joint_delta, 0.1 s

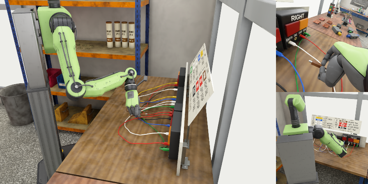R joints -4 40 108 -110 125, 369 -480 82, 24 -15 -96, -48 -88 2, 0, tips 17 39 106, 19 55 108, 7 45 63, -10 43 56. Torso joints 757. Base. Camera 19 -1395 697, 32 84 -44, 94 -35 0

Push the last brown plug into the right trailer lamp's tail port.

R503500499498498500t501506497i501495497m500500500r500500500 B500500499
